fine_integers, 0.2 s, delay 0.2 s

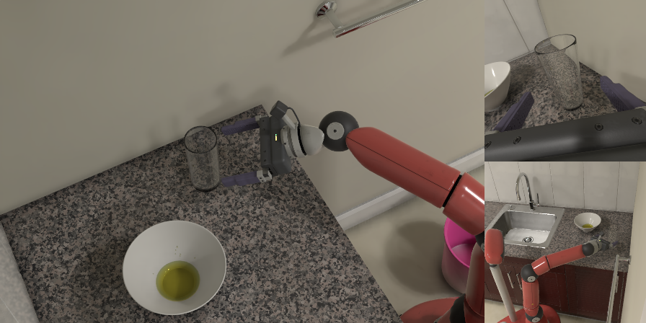R 626 -20 92, 90 31 -32, 33 -94 0, 110. Camera 283 784 1417, 20 -51 -84, -95 -32 -3
62596,-1979,9247,-23747,-4038,-17038,10957

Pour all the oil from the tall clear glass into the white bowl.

58045,-3565,11588,-23757,-4047,-16991,10957
